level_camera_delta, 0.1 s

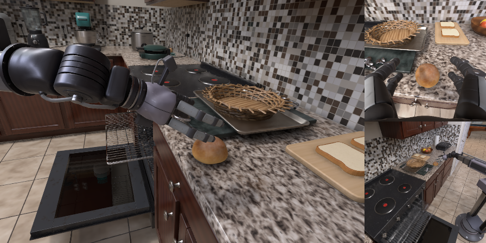R 46 193 413, 80 45 39, 44 0 -90, 104, tips 19 -60 146, 18 60 147, -18 60 147, -18 -60 147. Camera 658, 2 44 90, 100 -5 0

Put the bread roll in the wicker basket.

R500508500500500500501t500500500i500500500m500500500r500499500
